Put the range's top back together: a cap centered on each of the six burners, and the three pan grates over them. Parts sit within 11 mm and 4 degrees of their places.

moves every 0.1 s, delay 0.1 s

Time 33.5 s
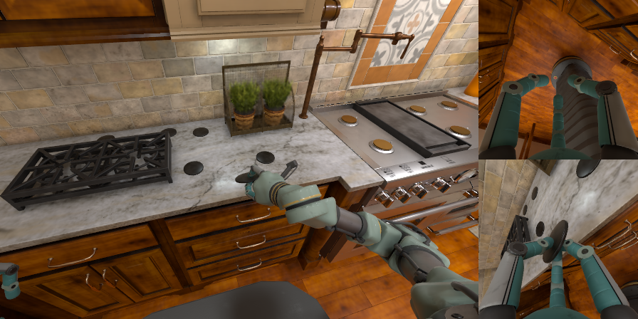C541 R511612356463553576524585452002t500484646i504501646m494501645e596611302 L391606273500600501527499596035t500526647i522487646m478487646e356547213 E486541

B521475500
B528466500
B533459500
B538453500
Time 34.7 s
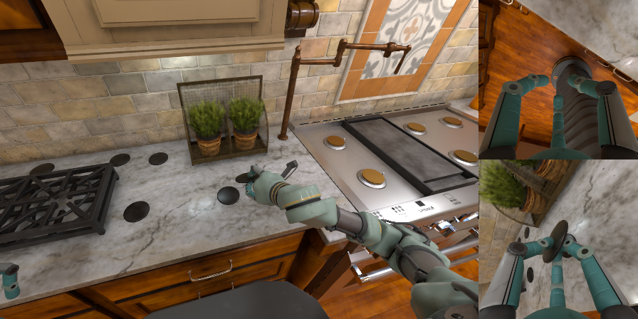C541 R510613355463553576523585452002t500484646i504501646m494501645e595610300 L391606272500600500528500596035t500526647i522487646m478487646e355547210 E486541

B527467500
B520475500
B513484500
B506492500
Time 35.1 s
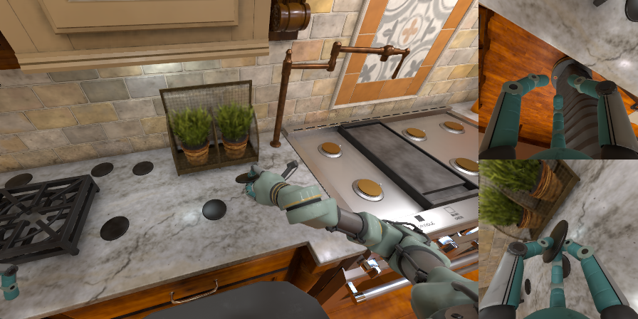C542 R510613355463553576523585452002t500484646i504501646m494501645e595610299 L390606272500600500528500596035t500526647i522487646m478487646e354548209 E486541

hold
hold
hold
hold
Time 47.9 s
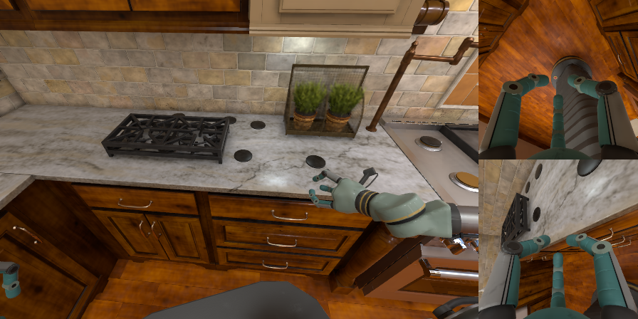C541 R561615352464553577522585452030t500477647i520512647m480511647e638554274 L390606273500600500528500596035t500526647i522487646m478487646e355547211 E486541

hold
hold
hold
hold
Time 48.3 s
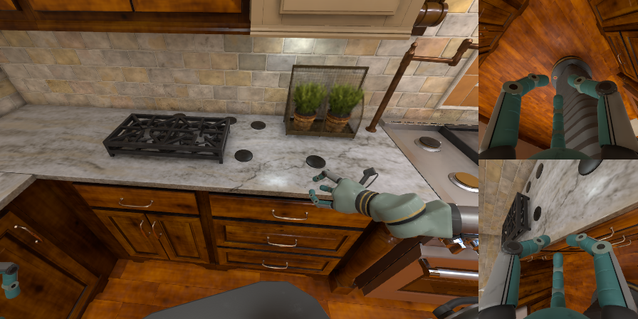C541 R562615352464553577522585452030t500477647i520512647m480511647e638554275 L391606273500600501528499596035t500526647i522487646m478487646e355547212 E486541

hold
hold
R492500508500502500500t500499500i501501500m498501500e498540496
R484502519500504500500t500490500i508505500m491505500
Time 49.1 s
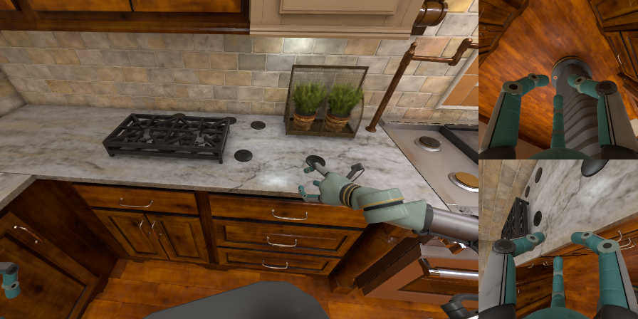C541 R553617363469553579519585450054t500464647i530517647m470517647e628588281 L391606273500600501528499596035t500526647i522487646m478487646e355547212 E486541

R443508557498509499500
R443508558498510499500
R444508557499510500500e414539551
R445508557499510500500
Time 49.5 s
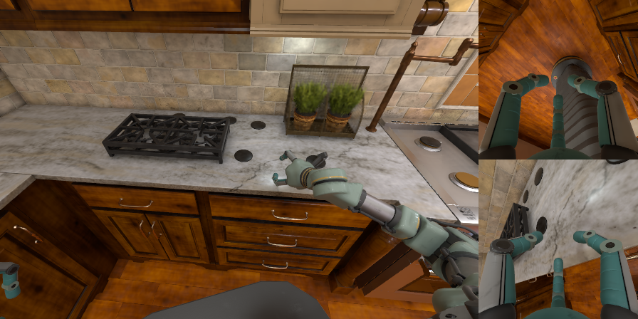C541 R536621382478555580514583446056t500464647i531518647m469518647e603606299 L391606273500600501528499596035t500526647i522487646m478487646e355547212 E486541

R446509557499510500500
R447509558499511499500
R449509557499511499500
R456507549500509499500
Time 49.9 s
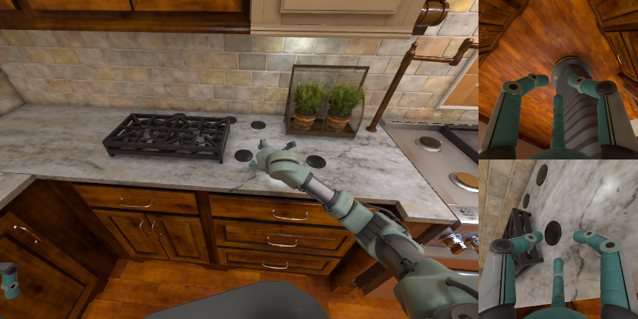C541 R518624401488557581508582444056t500464647i531518647m469518647e575609313 L391606273500600501528499596035t500526647i522487646m478487646e355547211 E486541

R466505538500507500500
R481503522
R493501510500503501500
hold
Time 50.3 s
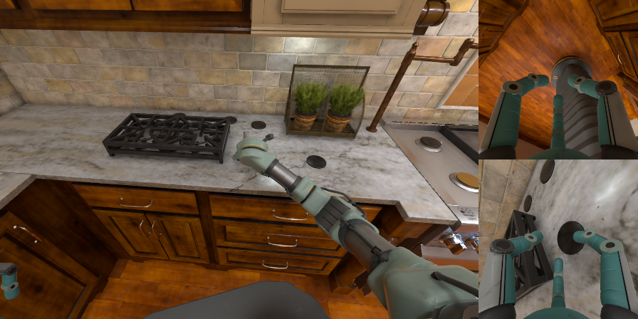C541 R507626413494558582505582443056t500464647i531518647m469518647e561606319 L391606273500600501528499596035t500526647i522487646m478487646e356547211 E486541

hold
hold
hold
hold
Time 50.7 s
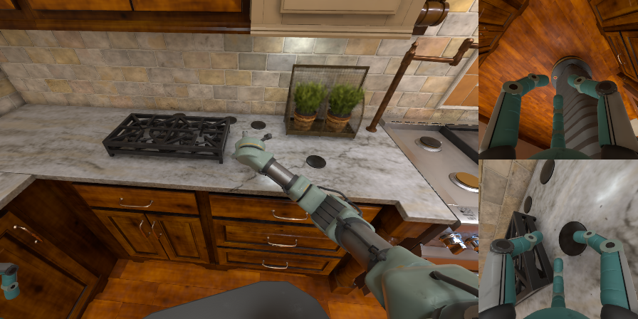C541 R506626414495557582504582443056t500464647i531518647m469518647e560606319 L391606273500600501528499596035t500526647i522487646m478487646e356547211 E486541

hold
R503500499
hold
hold
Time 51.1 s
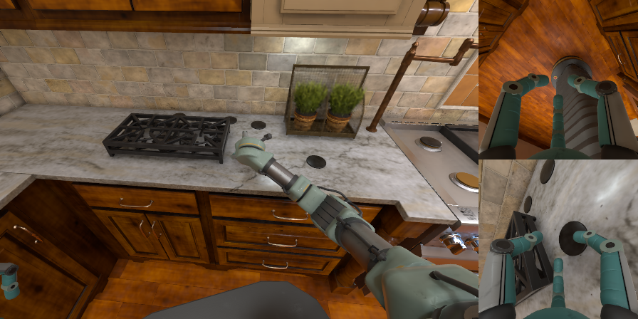C541 R507626414495557582504582443056t500464647i531518647m469518647e561606319 L391606273500600501528499596035t500526647i522487646m478487646e356547211 E486541

hold
hold
R500502512
R499505525
R497507538
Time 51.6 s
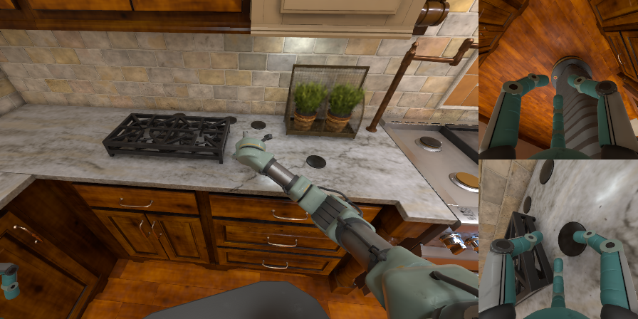C541 R507627416495557582504582443056t500464647i531518647m469518647e559605320 L391606273500600501528499596035t500526647i522487646m478487646e356547211 E486541

R497509542
R498512542
R498515536
R500518524
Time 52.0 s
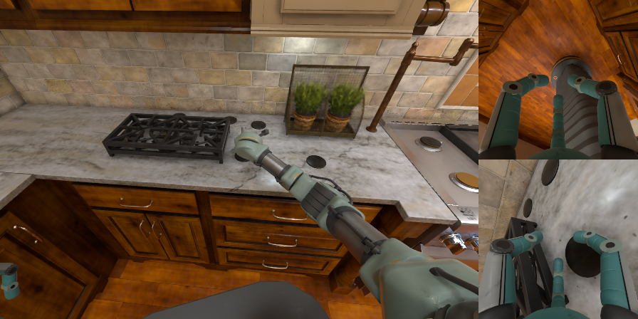C541 R505631429495558582504582442056t500464647i531518647m469518647e550597325 L391606273500600501528499596035t500526647i522487646m478487646e356547211 E486541

R501520510
R502515491
R502508475
R503502462
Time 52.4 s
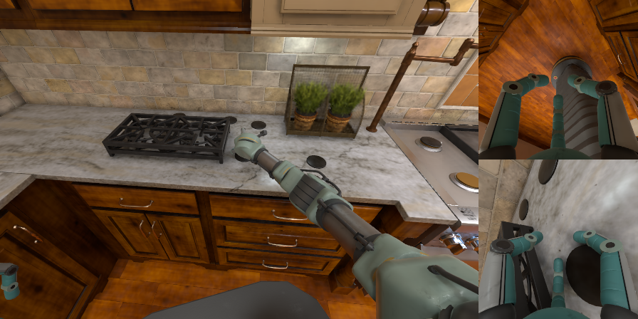C541 R505637433495557582504582443055t500464647i531517647m469517647e549597325 L391606272500600501528499596035t500526647i522487646m478487646e356547211 E486541

R504501455m499502500
R504500452i499503500
R503500451e521530476
R503500451m500503500
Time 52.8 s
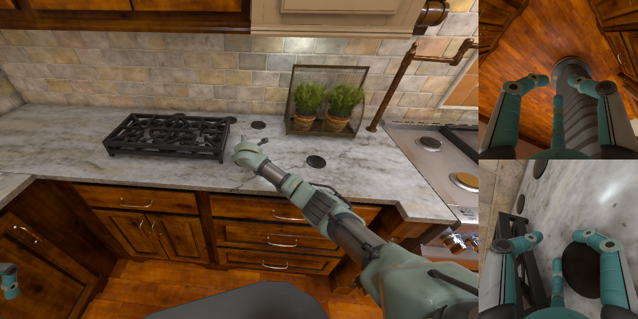C541 R506637419494557582504582443055t500464647i531516647m469516647e558607318 L391606273500600501528499596035t500526647i522487646m478487646e356547211 E486541

R503501451i499504500m500503500
R504501451m500504500
R504501451
R503501452i500504500
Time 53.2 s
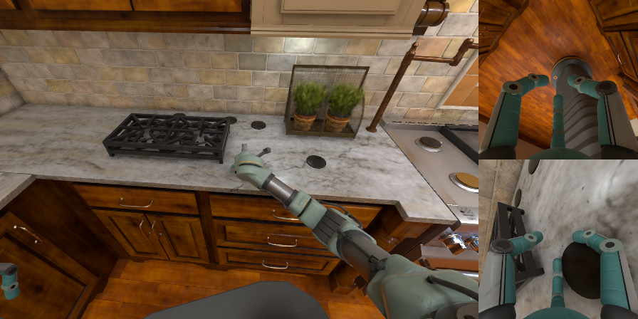C541 R506637404494557582504582443055t500464647i531517646m468517646e564616310 L391606273500600501528499596035t500526647i522487646m478487646e356547211 E486541

R503501455m500504500
R503501463i500505500
R502501472
R502501481m501504500
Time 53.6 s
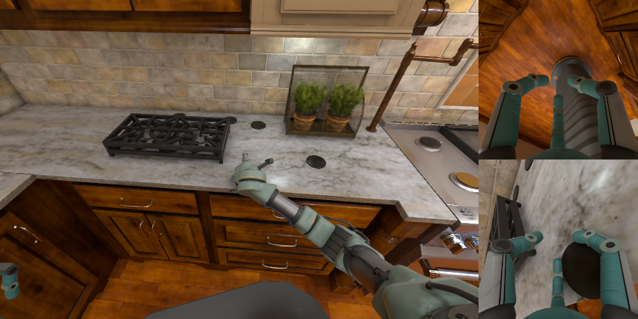C541 R506637391494557582504582443056t500464647i531517646m468517646e567621304 L391606273500600501528499596035t500526647i522487646m478487646e356547212 E486541

R502500487500500500500
R502492490502500500500i500505501m501504501
R502484489504500500500
R503483476505500500500
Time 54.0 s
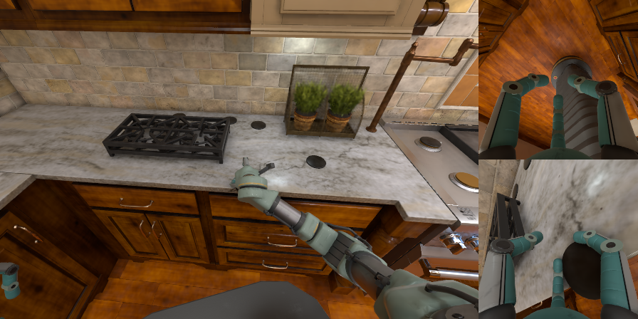C541 R507636386494556583504583444057t500464647i531520647m469520647e567623302 L391606273500600501528499596035t500526647i522487646m478487646e356547212 E486541

R504487460i501500500m500499500
R505494445504500500500i500497500m500497500
R505498441504500501500
R505509451i500497500
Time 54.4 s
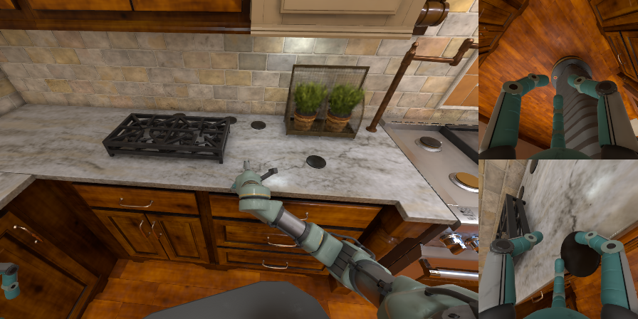C541 R507632374494552585504585448057t500464647i531520647m469519647e570628293 L391606273500600501528499596035t500526647i522487646m478487646e356547211 E486541

R504521467
R503529484501500500500
R501529495
R501521500
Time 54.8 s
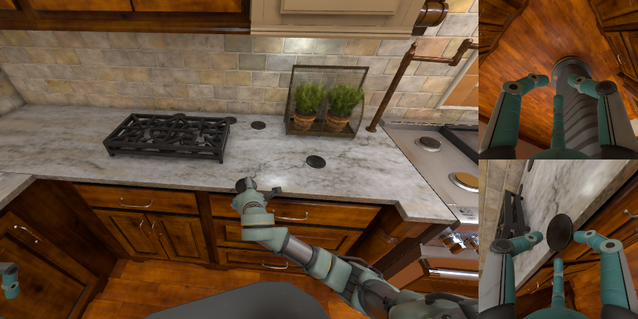C541 R508639363494550586503587450056t500464647i532518647m469518647e574631286 L391606273500600501528499596035t500526647i522487646m478487646e356547212 E486541

R501510500
hold
hold
hold
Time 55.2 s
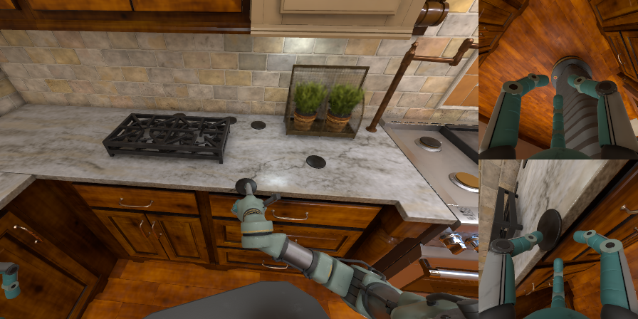C541 R508643363494550586503587450056t500464647i532518647m469518647e574631285 L391606273500600501528499596035t500526647i522487646m478487646e356547212 E486541

hold
R501499505t500505500i495497500m505497500
R501499511
R500499515t500505500i495497500m505496500
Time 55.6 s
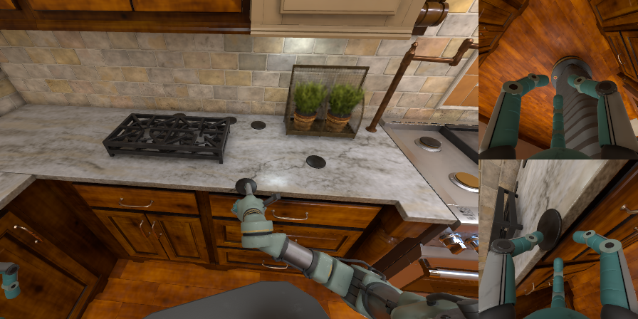C541 R508643365494550586503587450049t500467647i528516647m472517647e574631286 L391606273500600501528499596035t500526647i522487646m478487646e356547212 E486541

R501499516t500505500i495497500m505496500
Rt500505500i495497500m505497500
R501498505t500505500i495497500m506497500
R501498501t500505500i494497499m506497499
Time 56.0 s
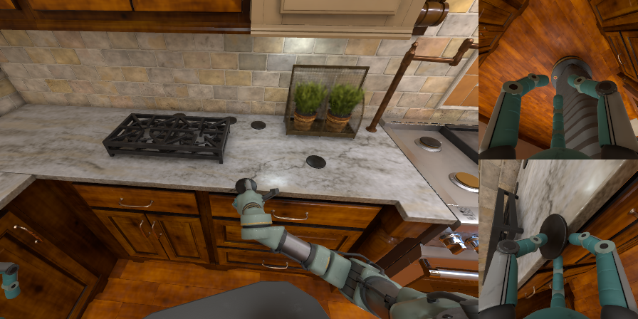C541 R508643369494550586504587450036t500473647i523513647m478513647e574630289 L391606273500600501528499596035t500526647i522487646m478487646e356547212 E486541

Rt500505500i494497499m505497499
Rt500505500i495497500m505497500
Rt500505500i496498500m504497500
Rt500505500i496498500m504498500
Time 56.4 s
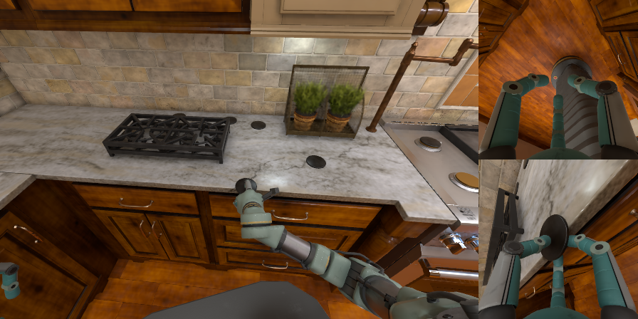C541 R508643369494550586504587450023t500479647i517510647m484509647e574629289 L391606273500600501528499596035t500526647i522487646m478487646e356547212 E486541

Rt500505500i495497500m505497500
Rt500505500m505497500
Rt500501500i496497500m505497500
Rt500499500i495497500m505497500
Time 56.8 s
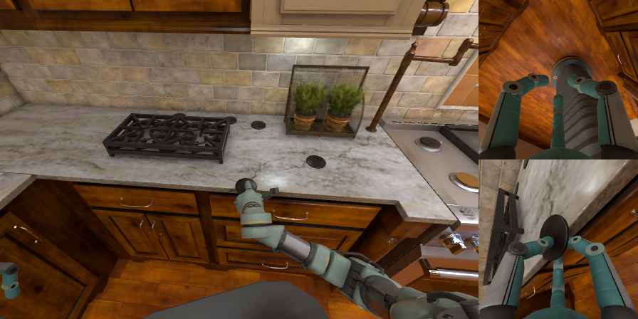C541 R508643369494550586503587450014t500483647i513508647m488507647e574629289 L391606273500600501528499596035t500526647i522487646m478487646e356547212 E486541

Rm506496499
Ri494497499m506496499
Ri494496499m506496499
hold
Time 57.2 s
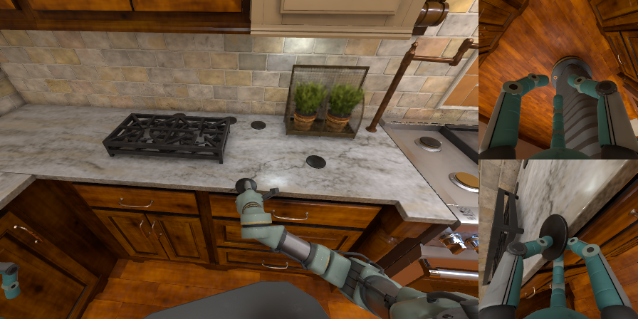C541 R508643369494550586504587450009t500481647i508505647m493505648e574629289 L391606273500600501528499596035t500526647i522487646m478487646e356547212 E486541

Rt500506498i495496497m506496496
Rt500508497i493495495m508495494
Rt500509497i492495495m509495495
Rm508495495
hold
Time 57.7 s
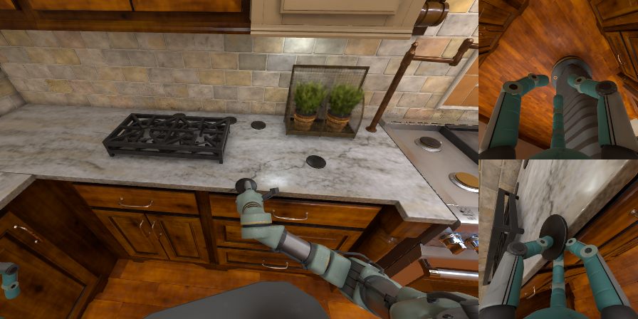C541 R508643369494550587503587450006t500483647i507504647m494504647e574629289 L391606273500600501528499596035t500526647i522487646m478487646e356547212 E486541

R501493499
R501483498
R501472498
R501466497
R501462496t500507497i492495495m509494495
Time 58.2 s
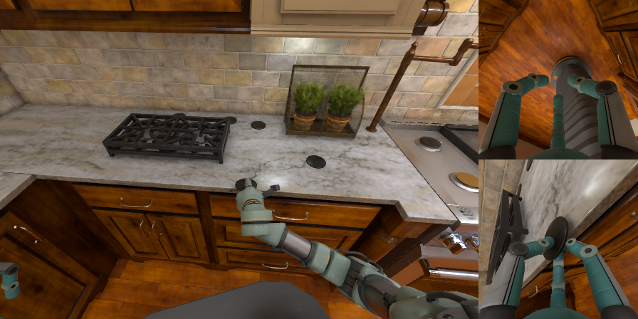C541 R508636369494550586504587450004t500484647i507504647m494504647e572629290 L391606273500600501528499596035t500526647i522487646m478487646e356547212 E486541

R502460493t500508496i491495494m510494494
R505456484499498500500t500508496i490494493m511493493
R509453471498495500500t500509496i489493493m512493493
R511455462498493500500t500510496i488493493m513492492
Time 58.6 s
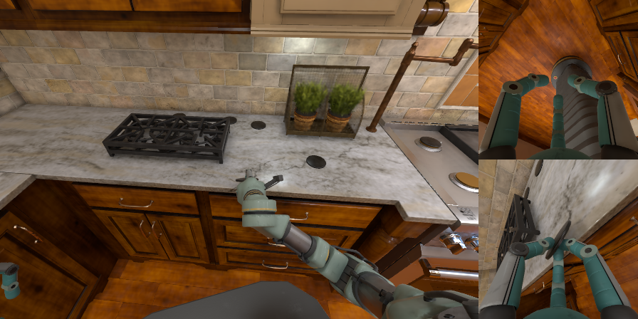C541 R509623364492551586504586449003t500485647i506504646m495503647e569630291 L391606273500600501528499596035t500526647i522487646m478487646e356547211 E486541

R512461463498493499500t500511495i487492492m514492491e485509489
R509472472i485492491m515491490e485507491
R506484484t500512494i484491490m516490489e488505495
Rt500513493i483490489m517490488e495501499
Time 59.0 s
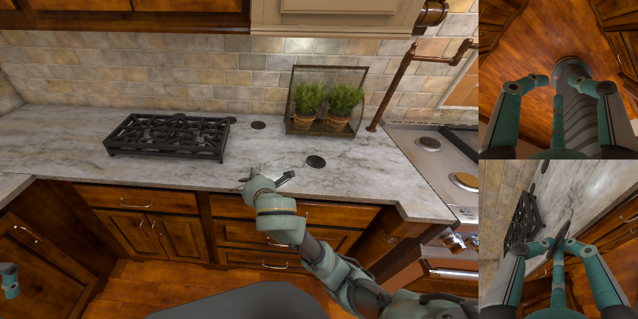C541 R511613354487553584508585448003t500485647i506503646m495503647e564632288 L391606273500600501528499596035t500526647i522487646m478487646e356547212 E486541

R501498498500500500500t500514493i482490488m518489487
Rt500515492i481489487m519489486
Ri480489486m520488485
Rt500516491i480488485m521487484 B500499499
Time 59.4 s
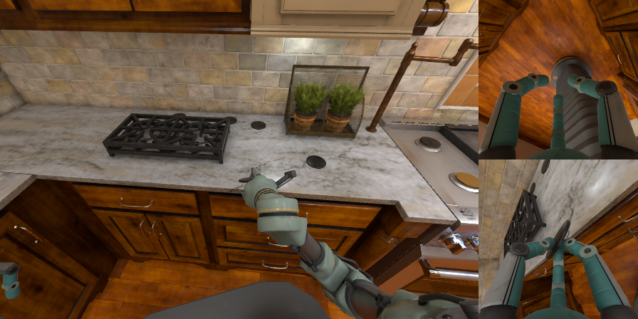C541 R511613354487553584508585448002t500486646i506503646m495503647e564632288 L391606273500600501528499596035t500526647i522487646m478487646e356547212 E486541

Rt500517491i479488484m522487483 B502493493
R502498499t500518490i478487483m523486482 B505481482
Ri477487482m524486481 B508467469
Rt500519489i476486481m524485480 B510454457
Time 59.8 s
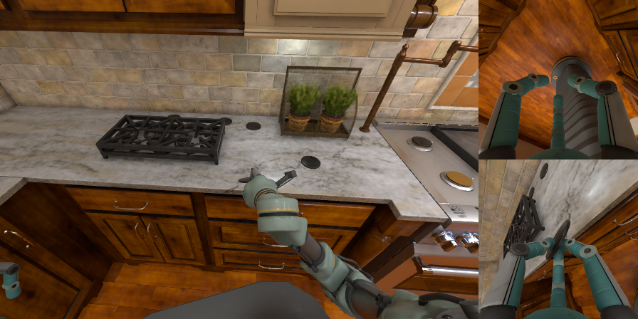C541 R513612355487553584509585448002t500486646i506503646m495503646e568632290 L393607274501600501527499596035t500526647i522487646m478487646e359547215 E486541

Rt500520488i475486480m525485479 B512444447
Ri474485479m526484478 B514437441
Rt500520488 B514435440
B513437442
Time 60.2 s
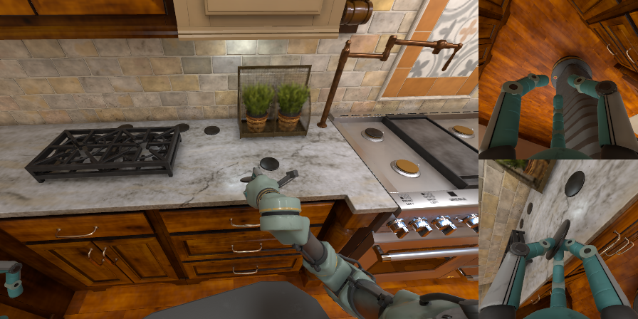C541 R512613354487553584508585447001t500486646i506503646m495503646e565632287 L392606273500600500528500596035t500526647i522487646m478487646e355547211 E486541

B512444446
B510453454
B508464465
B505477479
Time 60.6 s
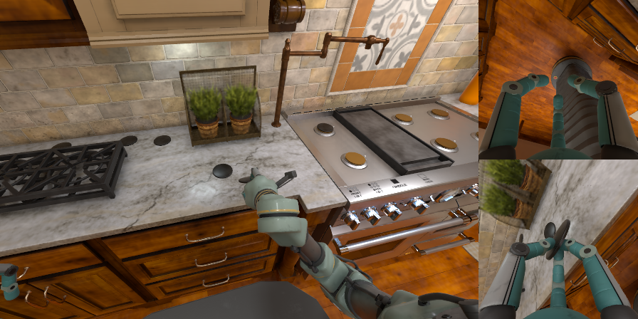C541 R511613353487553584508585448001t500486646i506503646m495503646e562632286 L390606272500600500527500596035t500526647i522487646m478487646e354547210 E486541

hold
hold
hold
hold
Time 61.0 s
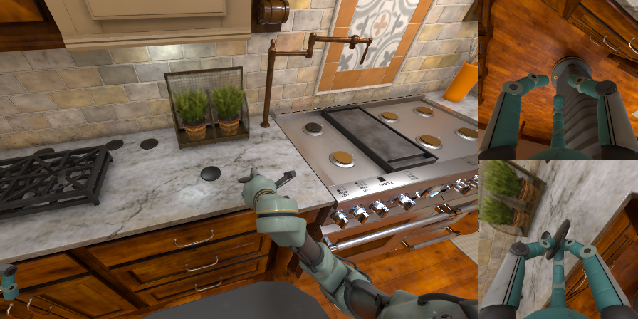C541 R511612354487553584509585448001t500486646i506503646m495503646e564632288 L391607273500600501527499596035t500526647i522487646m478487646e356548211 E486541

hold
hold
hold
hold
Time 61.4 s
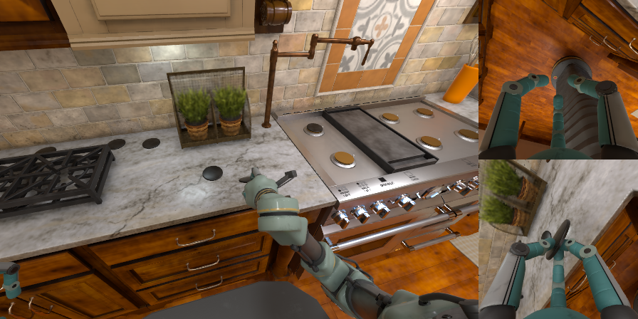C541 R512613354487553584508585448001t500486646i506503646m495503646e564632288 L391606273500600501528499596035t500526647i522487646m478487646e355547212 E486541

hold
hold
hold
hold
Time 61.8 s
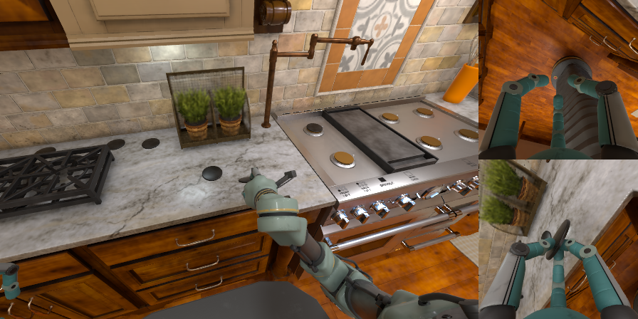C541 R511612354487553584509585448001t500486646i506503646m495503646e564632288 L391606273500600501528499596035t500526647i522487646m478487646e356547212 E486541

hold
R518500508500501500500
R536502516501502500500
R557504522501504500500
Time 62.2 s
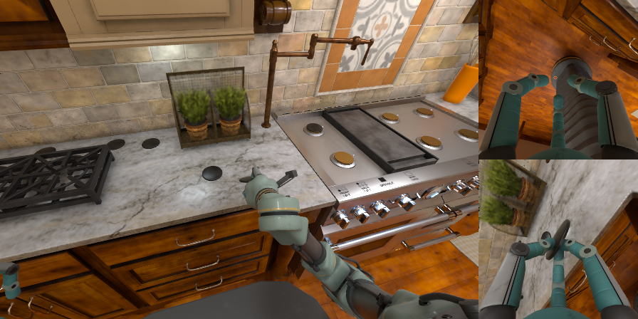C541 R515613356488553584508585448001t500486646i506503646m495503646e569631288 L391606273500600501528499596035t500526647i522487646m478487646e356547212 E486541

R569505523501505500500
R576505523501505501500e578472488
R577505525501505501500e575468485
R576505526501505501500e570465482
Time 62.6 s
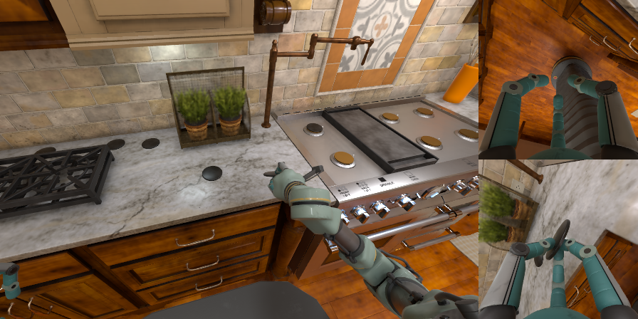C541 R538615364492552585505585448001t500486646i506503646m495503646e594623285 L391606273500600501528499596035t500526647i522487646m478487646e355547212 E486541

R575505527501505500500e563462481
R575505527501505500500e556461480
R575505527501505500500e549462480
R576505527501506500500e542463483
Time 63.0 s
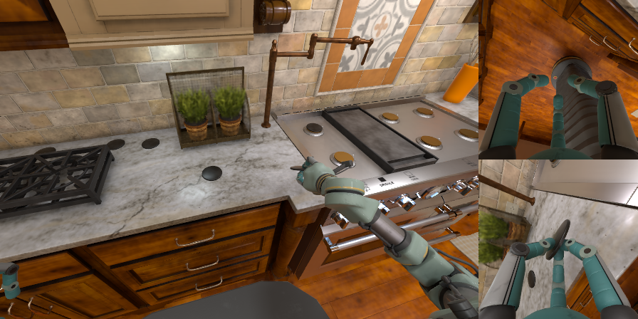C541 R563618374497552585502586448001t500486646i506503646m495503646e614610278 L391606273500600501528499596035t500526647i522487646m478487646e355547212 E486541

R576505527501506500500e535465485
R575505527501506500500e529468488
R575505527501505500500e523470492
R574505528502505500500e518474496
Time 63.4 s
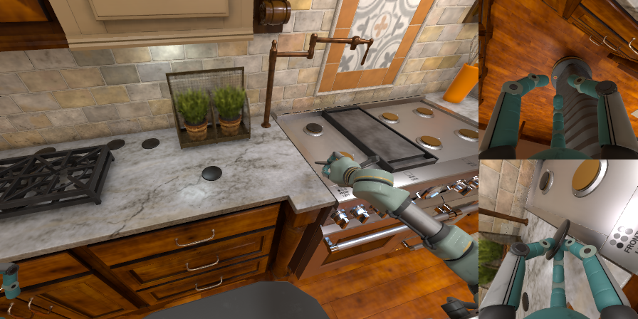C541 R588620383502551586498586449001t500486646i506503646m495503646e625599274 L391606273500600501528499596035t500526647i522487646m478487646e355547212 E486541

R572506529502505500500e513477502
R565509532501505500500e505485509
R556513536501504500500e496494520
R539519542e484506530
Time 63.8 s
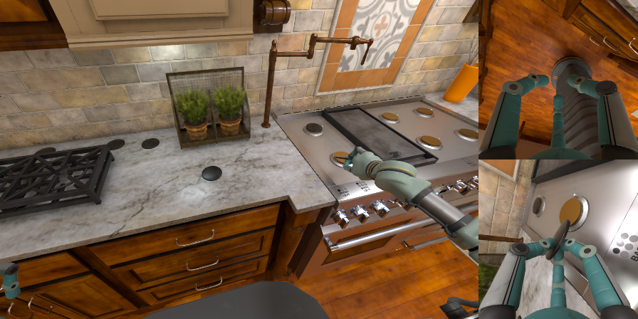C541 R611624394507551586496586450001t500486646i506503646m495503646e628592276 L391606273500600501528499596035t500526647i522487646m478487646e355547212 E486541

R523523544
R509528535
R501530522
R498530508
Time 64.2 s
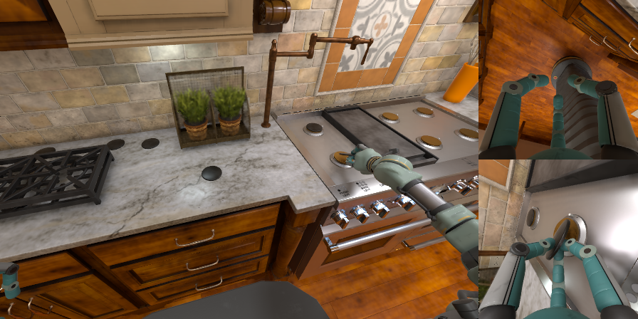C541 R617632406508550586495587450001t500486646i506503646m495503646e621596285 L391606273500600501528499596035t500526647i522487646m478487646e355547211 E486541

R497527499
R498523494
R498521493m526484478
R499514495
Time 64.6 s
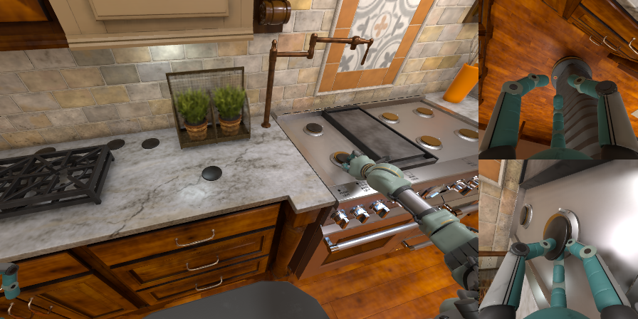C541 R617639407508549587495587452001t500487645i506504647m495503647e619600286 L391606273500600501528499596035t500526647i522487646m478487646e355547212 E486541

hold
hold
R499511497m526486479
Rt500515493i479487483m521486483
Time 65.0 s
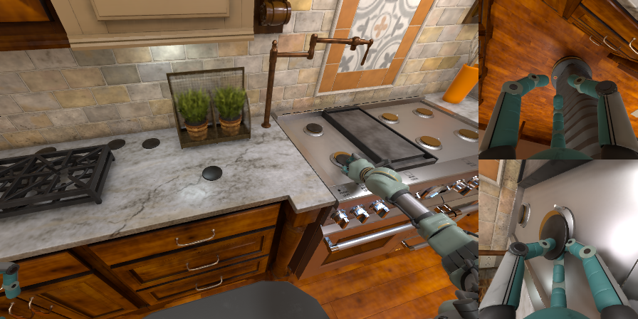C541 R617642406508549587495587452001t500487644i506504647m495504647e618601285 L391606273500600501528499596035t500526647i522487646m478487646e355547212 E486541

Rt500511496i484490488m516489488
Rt500509497i487491490m514491490
R500502500t500502499i497497495m502497495
R500501500t500494501i509504499m490504499
R500499500t500491502i514507500m485507500
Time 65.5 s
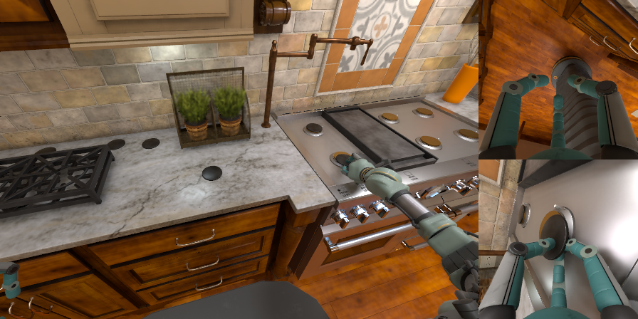C541 R617642406508549587495587451006t500484645i507505646m494505646e618601285 L391606273500600501528499596035t500526647i522487646m478487646e355547212 E486541

R500498499t500491502i514507501m484507501
R499497497i513507502m485508502
R499499496t500498500i510506501m488507501
R499500496i508506502m491506502
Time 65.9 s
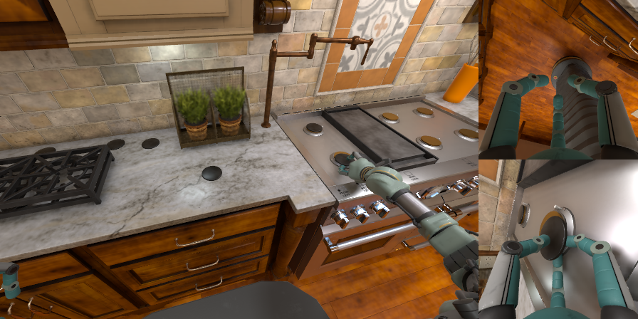C541 R617641405508549587495587451031t500476647i520510646m479511645e619600285 L391606273500600501528499596035t500526647i522487646m478487646e355547212 E486541

R499500492t500501500
R498499486i500501501m499502501
R498500479m501501501e505506483
R498500475i497500501m503501501
